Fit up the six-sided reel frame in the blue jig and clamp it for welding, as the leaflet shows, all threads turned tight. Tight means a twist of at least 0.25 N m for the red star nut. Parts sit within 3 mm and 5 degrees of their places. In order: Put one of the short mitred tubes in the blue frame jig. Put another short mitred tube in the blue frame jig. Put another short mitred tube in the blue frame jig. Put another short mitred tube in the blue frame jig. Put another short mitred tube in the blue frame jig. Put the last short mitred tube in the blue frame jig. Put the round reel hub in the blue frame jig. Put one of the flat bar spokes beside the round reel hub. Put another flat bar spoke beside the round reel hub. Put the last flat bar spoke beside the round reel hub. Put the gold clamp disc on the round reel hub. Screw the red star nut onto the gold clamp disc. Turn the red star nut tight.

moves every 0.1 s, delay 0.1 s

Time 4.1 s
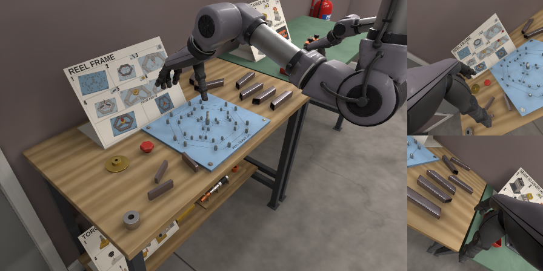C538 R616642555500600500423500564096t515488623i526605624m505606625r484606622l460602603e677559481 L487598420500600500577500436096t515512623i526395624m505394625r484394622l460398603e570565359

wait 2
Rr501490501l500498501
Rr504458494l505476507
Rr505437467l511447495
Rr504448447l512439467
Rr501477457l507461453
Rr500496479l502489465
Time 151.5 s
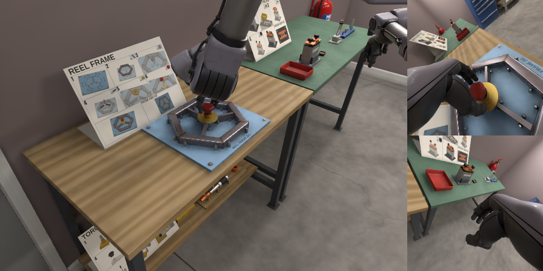C538 R665626532500600500517500599036t515521624i523573625m505573626r489540566l473538559e650575428 L501651483499600498442498418058t515490624i524417626m505417625r489460566l473462560e503576395

L500500500502448501500
L501500500501450501500
L501500501501452501500
L501500501501452502500
L501500501500452502500
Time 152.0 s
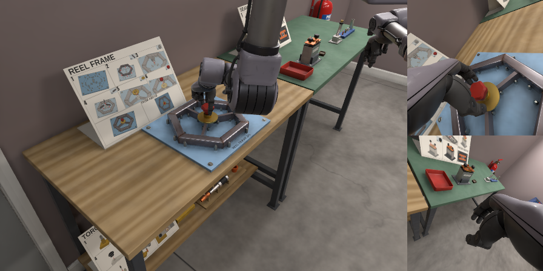C538 R665626532501600500517500599036t515521624i523573625m505573626r489540566l473538559e649575428 L501651483501600499533499406058t515490624i524417626m505417625r489460566l473462560e523579385

L501500501500449501500
L500500501500448501500
L500500501500448502500
L500500501500447502500
L500499501499446501500
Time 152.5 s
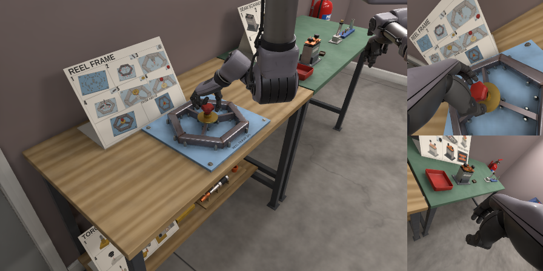C538 R665626532501600500517500599036t515521624i523573625m505573626r489540566l473538559e649575428 L501652483501600500593499464058t515490624i524417626m505417625r489460566l473462560e537579397

L500499501499448500500
L500499501499447500500
L500499501498446500500t500498500i500502500m500502500
L500499501498447500500t500496500i500501500
L500499500498449500500t500499500i500500499m500501500
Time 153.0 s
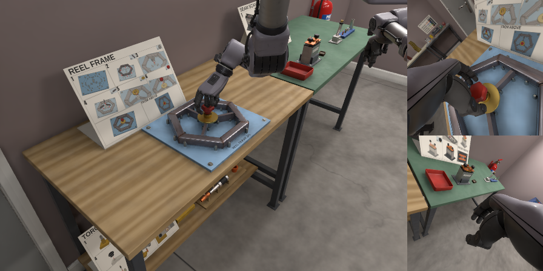C538 R665626532501600500517500599036t515521624i523573625m505573626r489540566l473538559e649575428 L501652483501600501573499568056t515489624i524417626m505418625r489460566l473462560e536574424

L500498500498460500500t500497500i500502500m500503500
L500498500499473500500t500496500i500505500m500505500
L500499500499486500500m500505500
Lt500496500i500505500m500505500
L500500500t500496500i500505500m500505500
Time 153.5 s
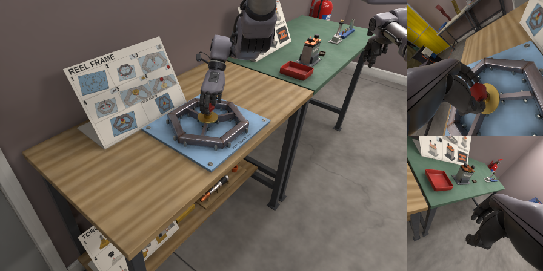C538 R665626532501600500517500599036t515521624i523573625m505573626r489540566l473538559e649575428 L501651483500600500528500596047t515484624i523422626m505423625r489460566l473462560e530567439

Lt500496500i500505500m500505500
Lt500501500i499505500m500505500
L500500500500505500500t500494499i500503499m500503499
L500500500500515500500t501479496i499509498m500509497r500500498l500500498
L500500500500529500500t503465490i499515496m500515494r500500497
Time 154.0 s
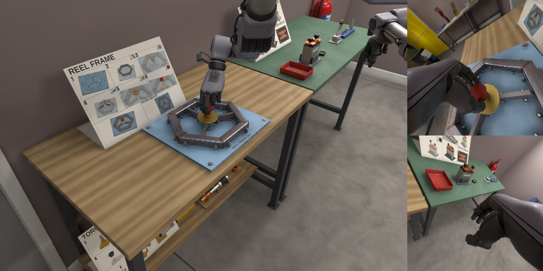C538 R665626532501600500517500599036t515521624i523573625m505573626r489540566l473538559e649575428 L501651483500600500533500594041t515483624i523427625m505428626r489460566l473462560e530567439

L500501500501542500500t504461487i499518495m500518493l500500497
L500501500501549500500t504461487i498520495m500519493r500500497
L500500499500552500500t504462487r500500497l500500498
L500500499500552501500l500500498
L500501499501553501500m500519493r500500497l500500498
